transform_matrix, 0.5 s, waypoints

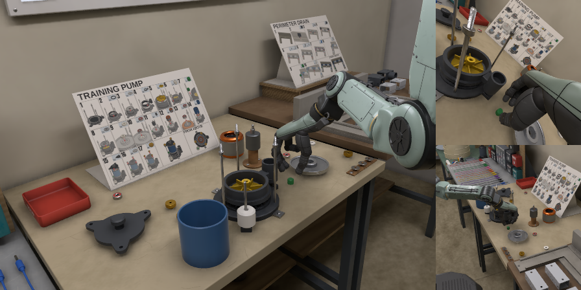R 486 -120 53, 0 1 -100, 95 31 0, 27, tips 19 33 149, 31 79 150, 8 79 149, -14 48 80. Base. Camera -148 509 516, 78 -48 -40, -55 -83 -6
matrix: -0.311 0.950 -0.004 0.486 0.950 0.311 0.007 -0.120 0.008 -0.001 -1.000 0.053; gripper: 0.027; thumb: 0.019 0.033 0.149; index: 0.031 0.079 0.150; middle: 0.008 0.079 0.149; ring: -0.014 0.048 0.080
base: 0.000 0.000 0.000

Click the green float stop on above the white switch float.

matrix: -0.311 0.950 -0.003 0.486 0.950 0.311 -0.001 -0.119 0.000 -0.003 -1.000 0.031; gripper: 0.026; middle: 0.008 0.079 0.150
